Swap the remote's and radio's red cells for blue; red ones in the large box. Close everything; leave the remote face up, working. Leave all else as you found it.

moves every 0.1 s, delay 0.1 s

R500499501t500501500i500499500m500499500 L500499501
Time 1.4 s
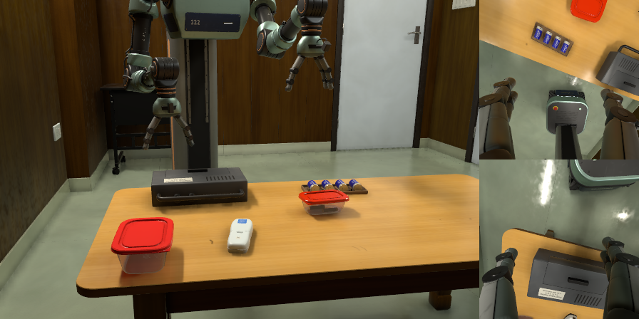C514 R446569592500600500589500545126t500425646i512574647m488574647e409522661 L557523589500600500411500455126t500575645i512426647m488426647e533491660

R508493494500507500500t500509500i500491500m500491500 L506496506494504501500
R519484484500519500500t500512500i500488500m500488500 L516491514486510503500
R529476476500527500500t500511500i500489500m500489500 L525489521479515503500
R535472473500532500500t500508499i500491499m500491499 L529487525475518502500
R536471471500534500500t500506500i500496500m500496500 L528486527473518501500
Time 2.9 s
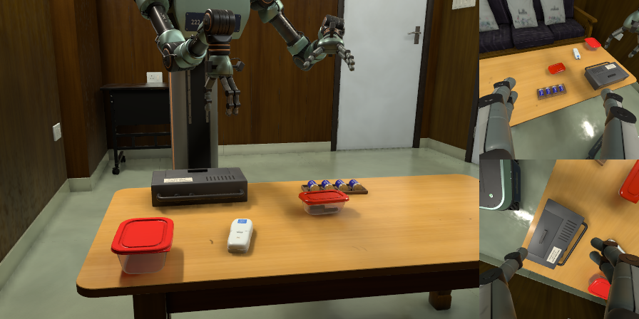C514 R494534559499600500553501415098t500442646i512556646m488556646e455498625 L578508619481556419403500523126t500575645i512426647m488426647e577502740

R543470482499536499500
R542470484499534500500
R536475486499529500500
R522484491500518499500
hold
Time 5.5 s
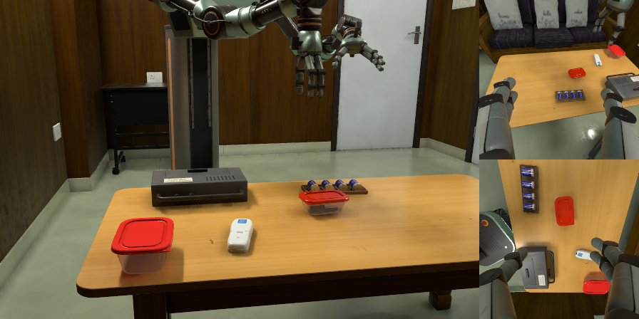C514 R553522531500600500522500402098t500442646i512557647m488557647e495476585 L603508611497556417400500503126t500575645i512426647m488426647e579502730

B520495519
hold
hold
hold
hold
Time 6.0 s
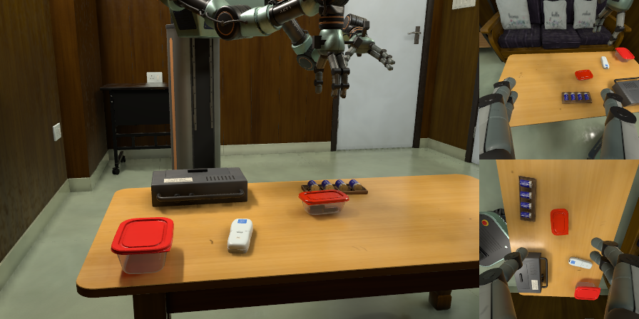C514 R559521530500600499525499403098t500442646i512557647m488557647e500477581 L607507611500555417400500500126t500575645i512426647m488426647e579502729

hold
hold
hold
hold
hold
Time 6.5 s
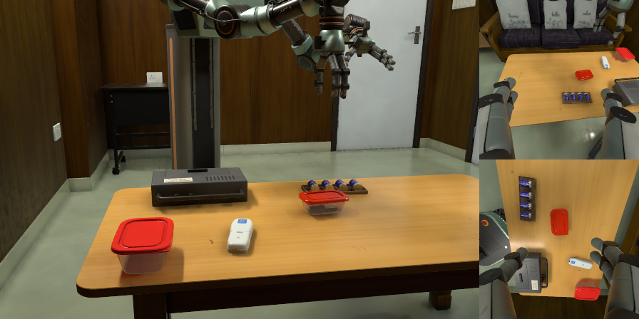C514 R560522530500600500525500403098t500442646i512557647m488557647e500476581 L608508611500556417400500500126t500575645i512426647m488426647e579502729

hold
hold
R499501500 L499501500
R498506500e500505499 L499506500e499508498
R498511500e500512499 L499511501e500514498
R498517501e500518499 L499517501e501520499
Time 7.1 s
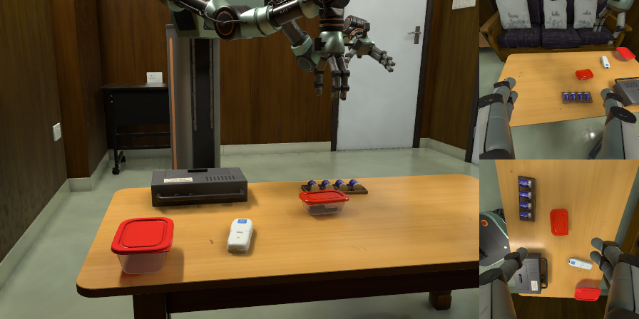C514 R559525530500600500525500403098t500442646i512557647m488557647e500479581 L608511611500556417400500500126t500575645i512426647m488426647e579505729

R499520500e501519499 L499520500e499523498
R499525501e500521499 L499525500e497526498
R499526500e500522499 L498525500e497526498
R499525501e500523499 L498525500e498526498
R499522500e500522499 L499522500e499525498
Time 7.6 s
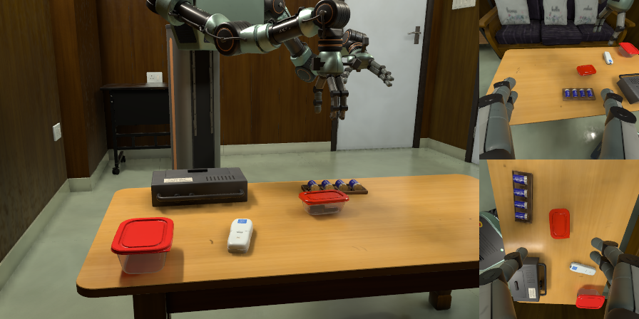C514 R560537530500600500525500403098t500442646i512557647m488557647e500490581 L607523611500556417400500500126t500575645i512426647m488426647e578517729

R498521501e500521499 L499521501e500523498
R498521500e500521499 L499521501e500523499
R498523500e500521499 L499522501e499524498
R499521500e500520499 L499521500e500524498
R499521501e500520499 L499521500e499523498
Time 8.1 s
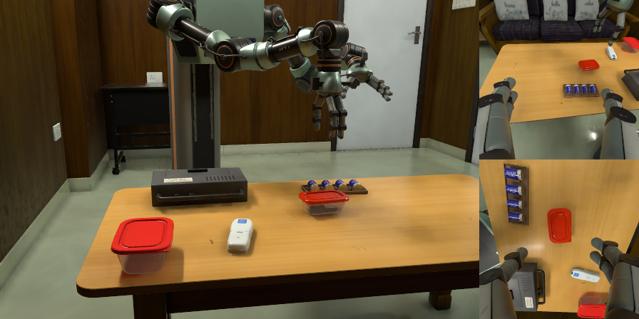C514 R560549530500600500525500403098t500442646i512557647m488557647e500502581 L608535611500556417400500500126t500575645i512426647m488426647e578528729

R499520501e500520499 L499520500e499523498
R499520501e500519499 L499519500e500522498
R499518500e501519499 L499518500e501521498
R499519500e500520499 L499519501e500522499
R499520500e500521499 L499520501e500523499
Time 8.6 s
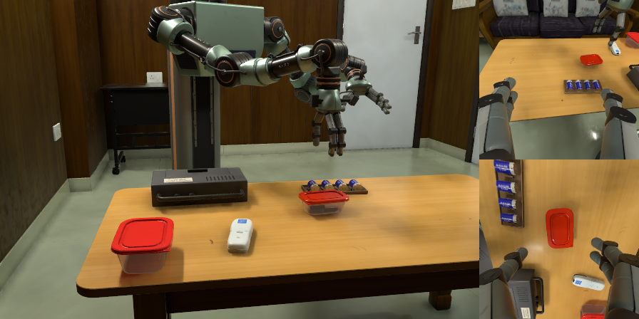C514 R560559530500600500525500403098t500442646i512557647m488557647e500513581 L607545611500556417400500500126t500575645i512426647m488426647e578539729

R499523500e500522499 L499523500e499524498
R499521500e500521499 L499521500e499524498
R498521500e500522499 L499521500e500524498
R498521501e500522499 L499521501e500523499
R499521501e500521500 L499520500e500523498
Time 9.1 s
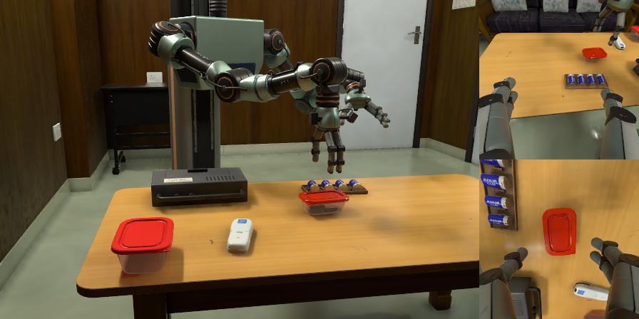C514 R559571530500600500525500403098t500442646i512557647m488557647e500524581 L607557611500556417400500500126t500575645i512426647m488426647e578551729

R499522501e500521499 L499521500e500523498
R499518500e501519499 L500518500e501522498
R499515500e501519499 L499515501e503520499
R499509500e501513499 L499510500e502515499
R499504500 L499504500
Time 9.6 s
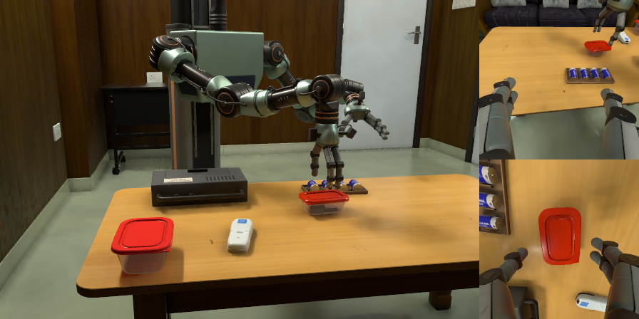C514 R560580530500600500525500403098t500442646i512557647m488557647e500534581 L607566611500556417400500500126t500575645i512426647m488426647e579560729

hold
hold
hold
hold
R500514499500501500500
R500528498
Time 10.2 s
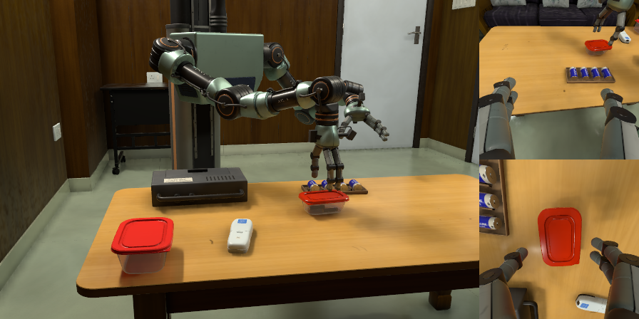C514 R560580530500600500525500403098t500442646i512557647m488557647e500534581 L607566611500556417400500500126t500575645i512426647m488426647e579561728

R500530498
R499520499500501500500
R499508500
R499503501
hold
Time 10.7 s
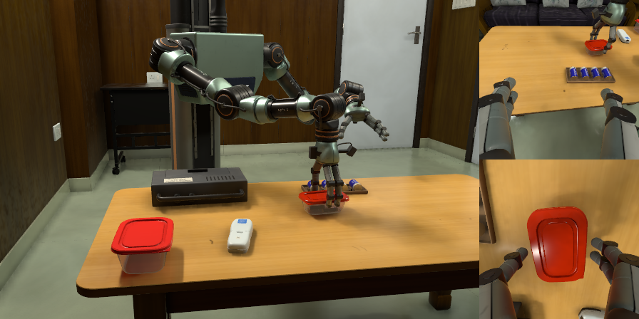C514 R560591529500600500524500403098t500442646i512557647m488557647e499535580 L607566611500556417400500500126t500575645i512426647m488426647e579561728

hold
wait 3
R500498501
hold
hold
hold
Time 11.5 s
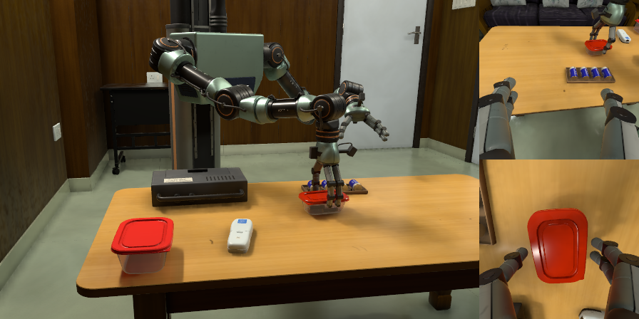C514 R560591529500600500524500403098t500442646i512557647m488557647e500534581 L607566611500556417400500500126t500575645i512426647m488426647e579561728

Rt500505500i500496500m500496500
Ri500495500m500495500
Rt500505500i500495500m500495500
Ri500495500m500495500
Ri500495500m500495500
Rt500502500i500495500m500495500
Rt500503500i500495500m500495500
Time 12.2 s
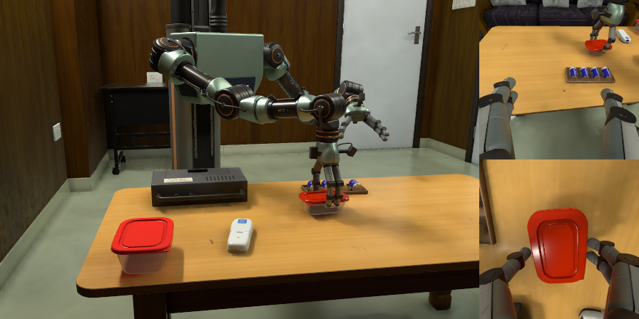C514 R560591529500600500524500403085t500447646i512549646m488550646e500534581 L607566611500556417400500500126t500575645i512426647m488426647e579561728

Rt500504500i500495500m500495500
Rt500500499i500499500m500499500
Rt500507500i500495500m500495500
R499499500t500514500i500490500m500490500
Rt500519500i500487500m500486500
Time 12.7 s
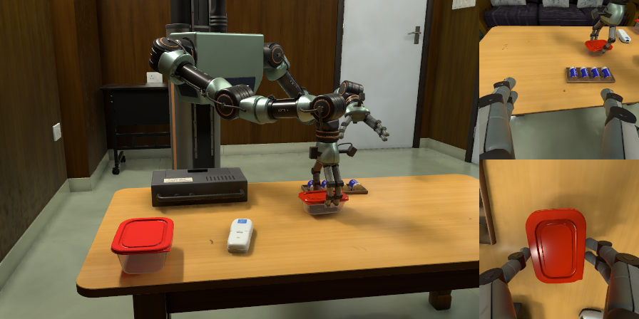C514 R560591529500600500524500403081t500449645i512547646m488547646e500534580 L607566611500556417400500500126t500575645i512426647m488426647e579561728

hold
Rt500520499i500485499m500485499
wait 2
R499493501500499500500 Lt500492500i500509500m500509500
R501487503500496500500 Lt500488500i500512500m500512500
R505485507500484499500 Lt500489500i500511500m500511500
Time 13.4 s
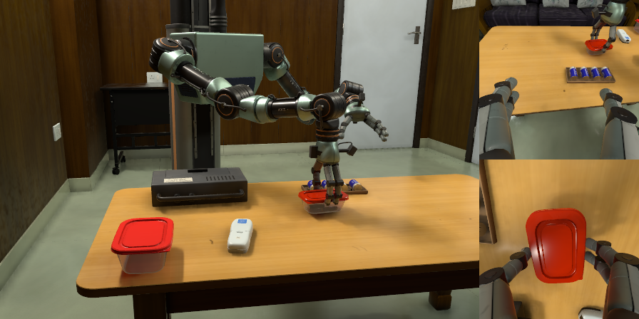C514 R560589529500600500526500403080t500449646i512546647m488546647e500534581 L607566611500556417400500500117t500568646i512434647m488434647e579561728

R509488512500470500500 Lt500491499i500511499m500511499
R511491515500462500500 Lt500493500i500511500m500511500
R512491516500461500500 Lt500494500i500510500m500510500
R511492515500462500500 Lt500494500i500505500m500505500
R511492515500464500500 Lt500493500i500503500m500503500
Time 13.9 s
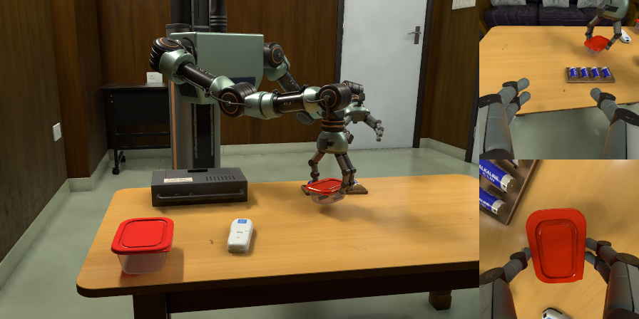C514 R566584536500600500576500435080t500449646i512546647m488546647e503532584 L607566611500556417400500500091t500556646i512448647m488448647e579561728

R506494509500478500500 Lt500500501i500504500m500504500
R502497504500491500500 Lt500489501i500513500m500513500
Lt500498500i500501500m500501500
Lt500489499i500506500m500506500
Lt500502499i500494500m500494500
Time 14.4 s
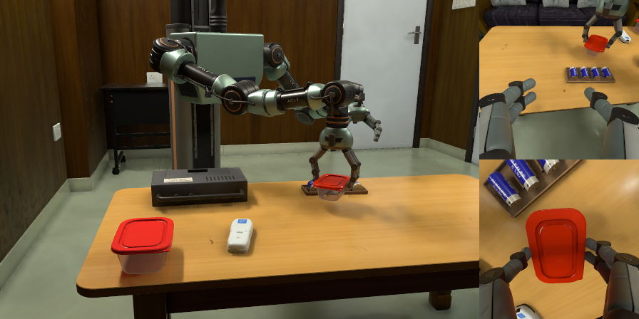C514 R568583538499600500588500452080t500449646i512546647m488546647e504531585 L607566611500556417400500500076t500548646i512455647m488455647e579561728

Lt500503499
B501500498
B501500495
B502500491
B502499489
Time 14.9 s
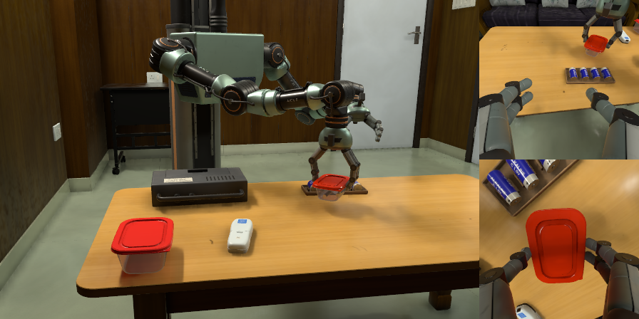C514 R567583537499600500587500451080t500449646i512546647m488546647e503531585 L607566609499556417400500501083t500551645i512451647m488451647e580561727

B503499487
B503499486
B504499485
B504499483
B504499483
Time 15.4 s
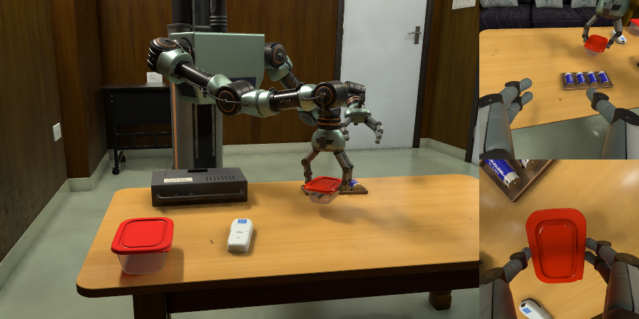C514 R560583531499600500584500446080t500449646i512546647m488546647e499531582 L604566601495556417400500506083t500551645i512450647m488450647e583561720

B504499482
B504499482
B504499482
B504499484
B503500485
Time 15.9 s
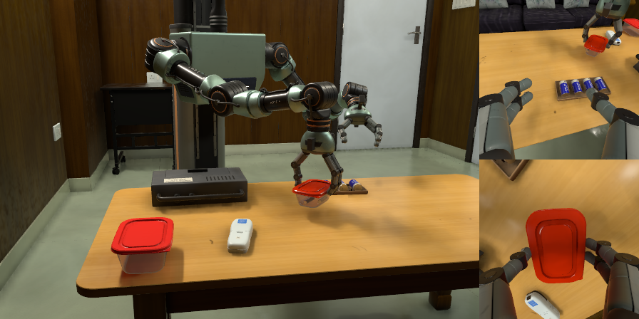C514 R552583524500600500581500441080t500449646i512546647m488546647e494532578 L600566591490556418401500512083t500551645i512450647m488450647e586561711

B503500487
B502500488
B502499491
B502499494
B501500497
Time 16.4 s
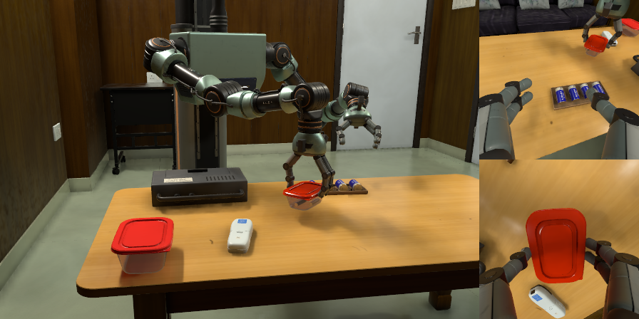C514 R547583520500600500578500438080t500449646i512546647m488546647e491532577 L597566585486556418401500516083t500551645i512450647m488450647e588561706

B500500498
B501500496
B502499493
B503499489
R499499500 B503499486
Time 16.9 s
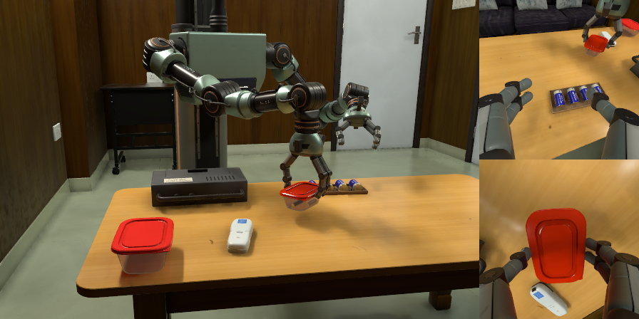C514 R544584518499600500577500436080t500449646i512546647m488546647e490531576 L596566582485556418402500518083t500551645i512450647m488450647e589561703

B503500484
B503500484
B503499486
B503499488
B502499492
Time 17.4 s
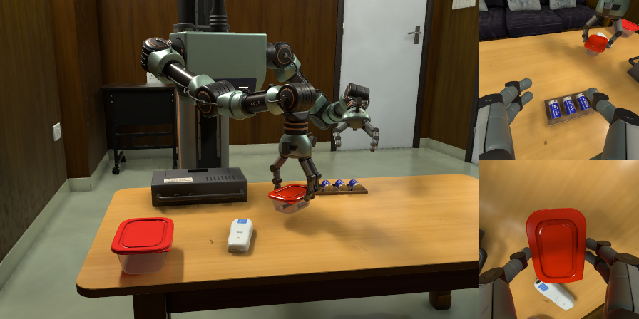C514 R536583513500600500574500433080t500449646i512546647m488546647e485531574 L591566574481556419403500523083t500551645i512450647m488450647e591561696

hold
hold
hold
R499508502 L488508487499505501500
R500517502 L476517473498510502500
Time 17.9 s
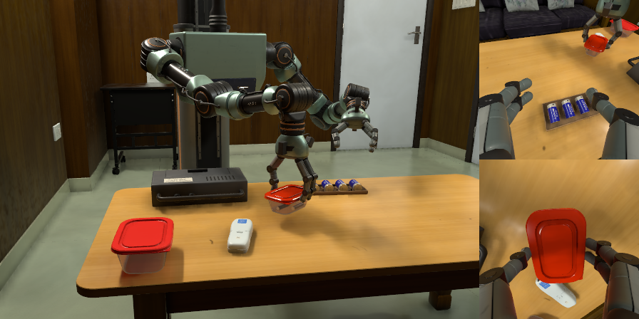C514 R535584513500600500573500432080t500449646i512546647m488546647e484532574 L589567572478555420403500526084t500551645i512450647m488450647e589563692

R500520502 L468521465497512503500
R499514501 L467521465496512503500
R499506501 L468521467495512503500
L468521467495512503500
L468521466494512503500
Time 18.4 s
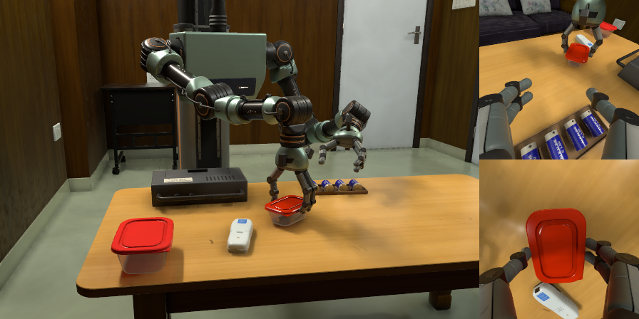C514 R536591513499600500573500432080t500449646i512546647m488546647e484533574 L573579554458547423411497546084t500551645i512450647m488450647e567576668

L470521467494511503500
L469522466493511503500
L469522466493511503500
L469521466492510503500
L470520467493509503500
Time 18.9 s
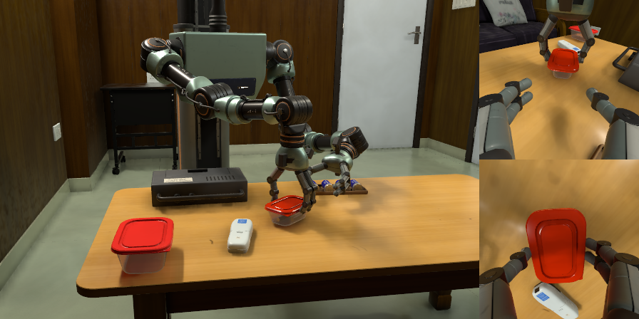C514 R536591513500600500573500432080t500449646i512546647m488546647e484533574 L556590537440535428423499563084t500551645i512450647m488450647e556574650

L474515472495505502500
L477510476498502501500
L479507479
L481506480
L484505483
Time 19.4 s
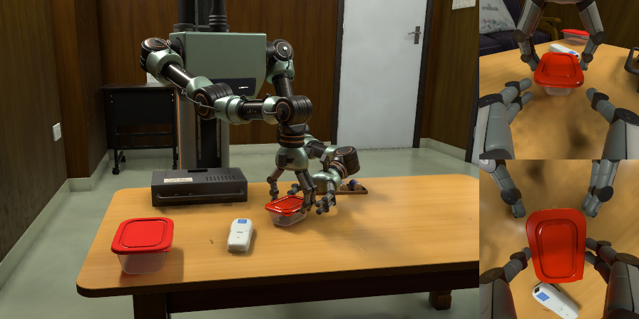C514 R535591513500600500573500432080t500449646i512546647m488546647e484533574 L544596524436530429426500567084t500551645i512450647m488450647e551569638

L488504487
L494501493
hold
hold
hold
hold
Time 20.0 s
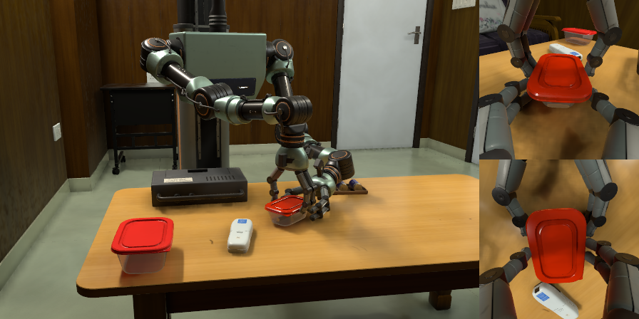C514 R535591513500600500573500432080t500449646i512546647m488546647e484533574 L541597520436531429426500567084t500551645i512450647m488450647e550567635

Lt500494500i500504500m500504500
Lt500493500i500505500
Lm500505500
Lt500498500i500505500m500505500
Li500505500m500505500
Li500505500m500505500
Lt500496500i500505500m500505500
Lt500495500i500505500m500505500
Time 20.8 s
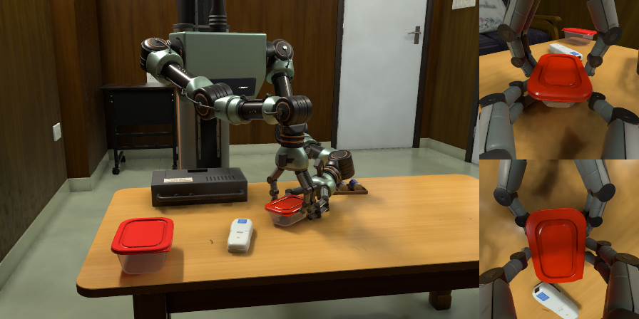C514 R535591513500600500573500432080t500449646i512546647m488546647e484533574 L541597520436531429426500567070t500545645i512458647m488459647e550567635

Lt500495500i500505500m500505500
Lt500495500i500505500m500505500
Lt500495500i500505500m500505500
Lt500500501i500500499m500505500
Lt500501500m500501500
Lt500487498i500510499m500509499
Lt500473493i500521497m500518496
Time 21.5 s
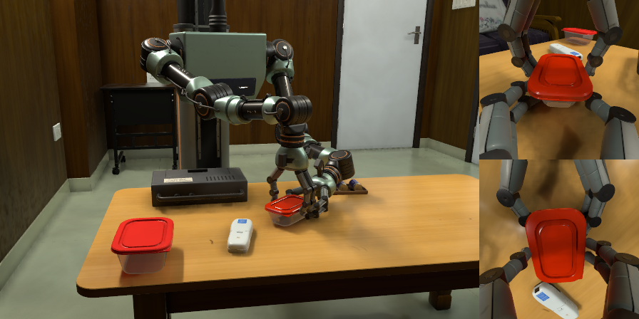C514 R535591513500600500573500432080t500449646i512546647m488546647e484533574 L541597520436531429426500567058t500538645i512461646m488466647e550567635

Lt500465488i500528494m500527492
Lm500527492
Lt500466489i500529494m500528492
Li500529493
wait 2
R499496501t500528497i500479498m500479498
R499492501t500530496i500478497m500477497
R499490501t500531496i500476497m500476497
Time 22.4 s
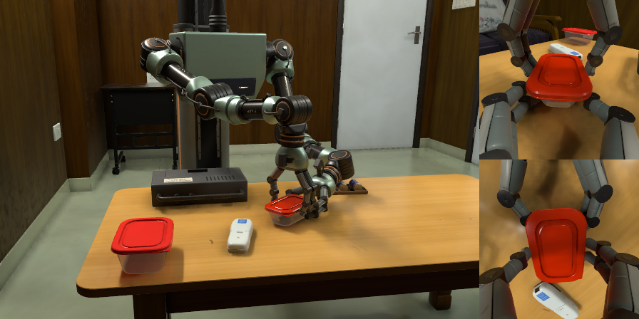C514 R535590513500600500573500432079t500450646i512546647m488546647e484533574 L541597520436531429426500567055t500536645i512461646m488467647e549567635

R499488501
R499485501
R499486501
R499491501
R499496501
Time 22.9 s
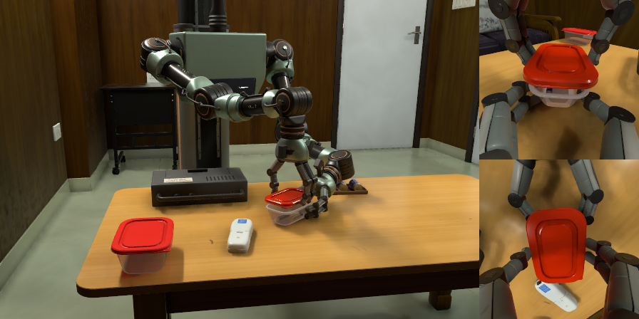C514 R535585513500600500573500432079t500450646i512546646m488546647e485532574 L541597520436531429426500567055t500536645i512462646m488467647e550567635

hold
hold
R497498498498515498500 L496495511505502502500
R495498495496531496500 L492492522510504504500
R493499494496540495500 L491490528513505504500
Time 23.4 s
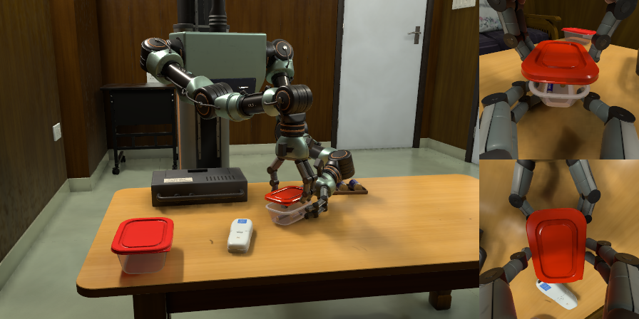C514 R535584512501600498563498423079t500450646i512546646m488546647e484535575 L541596523435533432427495568055t500536645i512462646m488467647e549569637

R494498493497541495500 L491491528513505504500
R494498493497541494500 L492491528513505505500
R494498493497541493500 L491490527513505505500
R493499494498540492500 L491490527513505505500
R493499494499540492500 L490490525513505505500
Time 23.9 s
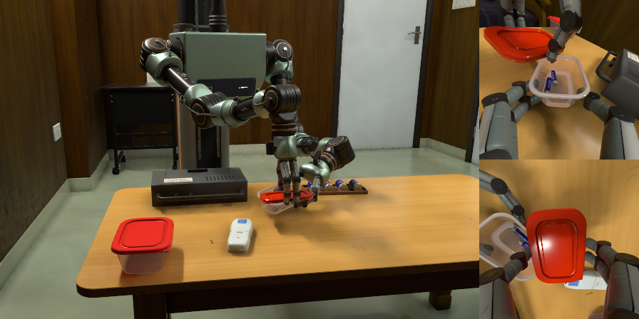C514 R532584508507599490497490401079t500450646i512546646m488546647e481542577 L536592537427541446434474570055t500536645i512462646m488467647e547572642

R494500494499540491500 L490493520514504506500
R495501495500540491500 L489494511514503507500
R495502496500540490500 L489495504516500509500
R496502496501538490500 L490497499519497511500
R496505496500526492500 L491498494520495512500
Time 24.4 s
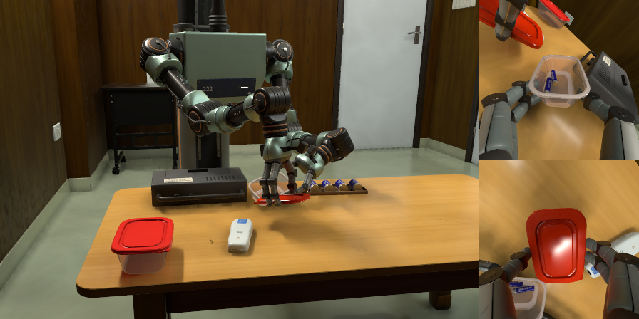C514 R530585505513597482432496427079t500450646i512546646m488546647e478548580 L531590544420544460441448562055t500536645i512462646m488467647e546571640

R496509495500515495500 L490499491520495512500
R497515497500506498500 L489499489520495511500
R498517499 L489499489521495510500
R499519500 L490499489520495510500
R499519500 L490500489520495510500
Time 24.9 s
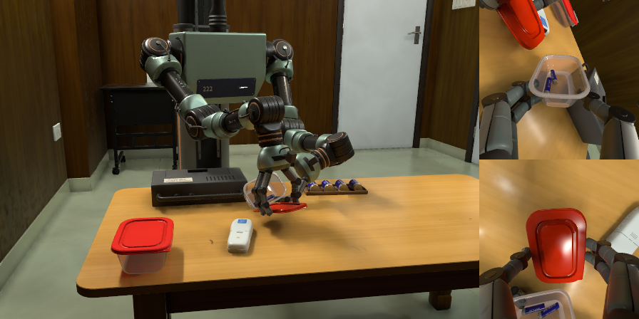C514 R528591504515597479418500442079t500450646i512546646m488546647e476551581 L526589539414541468450420532055t500536645i512462646m488467647e547565631

R500512501 L494499492516495508500
R500504501 L498497495512496507500
L501497498509497506500
L501497498508497506500
L501497498508497506500
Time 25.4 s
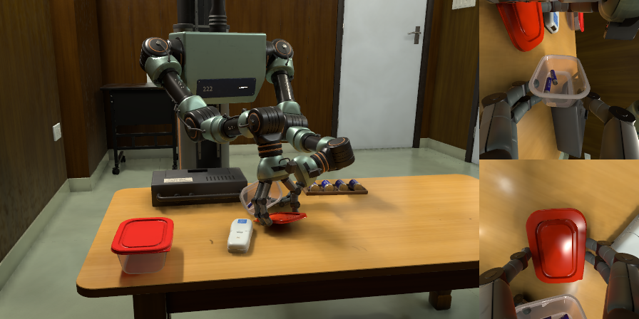C514 R528596503515597479419500442079t500450646i512546646m488546647e476551581 L524589536411536472461408508055t500536645i512462646m488467647e549562627

L501497498508497506500
L502497498508497506500
L502497497508497506500
L502497497508497507500
L501497498508497506500
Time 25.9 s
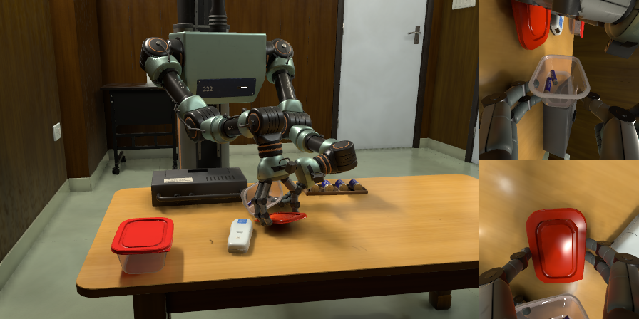C514 R528596503515597479419500442079t500450646i512546646m488546647e476551581 L524588534409530472471405492055t500536645i512462646m488467647e552559625

L501497498508497506500
L501497497508497506500
L502497497509497506500
L502497498508497505500
L501498499504498503500
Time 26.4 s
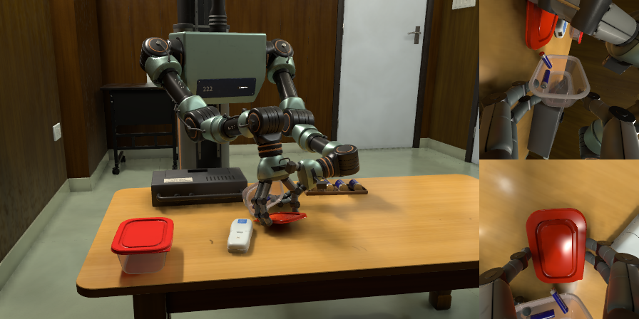C514 R528596503515597479419500442079t500450646i512546646m488546647e476551581 L525587533407525471482405476055t500536645i512462646m488467647e554557623

hold
R501499499
R502499497 L499498501500500500500
R503498496
R503498496
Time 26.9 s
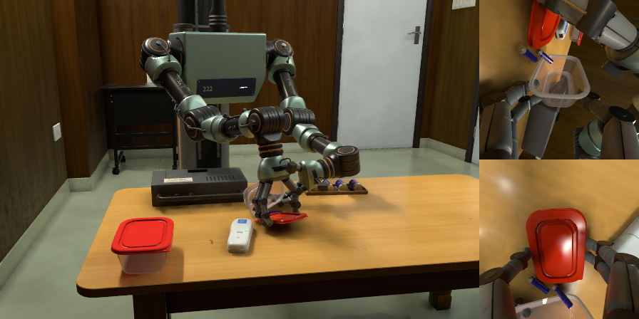C514 R529596502515597479419500442079t500450646i512546646m488546647e476550580 L525587532407523471484405474055t500536645i512462646m488467647e554557623

L500499501
R500499499
hold
hold
R500499501 L499497502
